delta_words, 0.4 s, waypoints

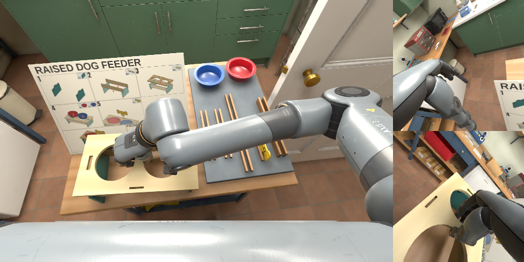R -161 501 197, -2 99 13, -99 0 -12, 16, tips 18 29 123, 25 62 124, 6 61 124, -13 37 59. L -501 291 350, 0 100 0, 70 0 -71, 96, tips 17 13 122, 29 -106 123, 6 -107 125, -18 -107 121. Base. Head 0 60. Camera 624, 0 87 50, 100 0 0

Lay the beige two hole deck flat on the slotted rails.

R left 3 down 6 away 1 ccw 2 close 15t507546475i498477489m500477487r500500500 L right 1 away 1 B500500500 E500498
